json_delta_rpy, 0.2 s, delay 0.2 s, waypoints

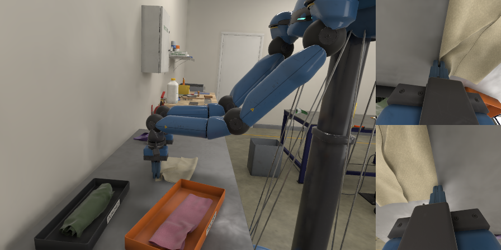R 609 -117 14, -3 0 -100, 100 4 -3, 0. L 600 95 15, -4 0 -100, -100 -4 4, 4. Base. Camera 418 998 469, 7 -97 -24, -100 -8 5

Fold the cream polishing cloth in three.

{"right": {"position": {"x": -0.6, "y": -0.6, "z": -0.3}, "rotation": {"roll": 0.3, "pitch": 0.5, "yaw": 0.5}, "grip": 0.15}, "left": {"position": {"x": -0.1, "y": 1.1, "z": -1.6}, "rotation": {"roll": 0.4, "pitch": 0.0, "yaw": 0.5}, "grip": 0.15}, "base": {"forward": 0.0, "left": 0.1, "turn_left": 0.0}}
